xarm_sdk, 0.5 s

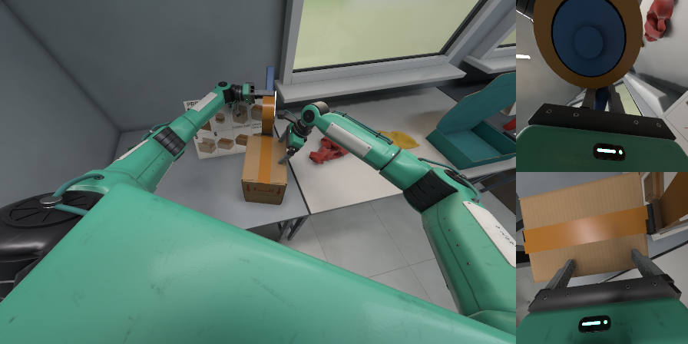R 602 105 1014, -12 41 -90, 96 28 0, 109. L 800 223 1121, 30 -96 0, 59 18 -79, 22. Base. Camera 122 27 1565, 52 20 -83, 36 -93 0
right.set_servo_cartesian([601.8, 104.6, 1013.5, 179.9, -25.4, 106.3])
right.set_gripper_position(846)
left.set_servo_cartesian([800.4, 223.1, 1121.0, -90.0, 38.2, -162.8])
left.set_gripper_position(169)
base.move(0.0, 0.0, 0.0)

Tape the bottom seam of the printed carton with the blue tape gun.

right.set_servo_cartesian([602.3, 104.6, 1006.6, 179.5, -25.1, 106.5])
right.set_gripper_position(843)
left.set_servo_cartesian([798.2, 222.7, 1081.8, -89.9, 36.8, -163.0])
left.set_gripper_position(3)
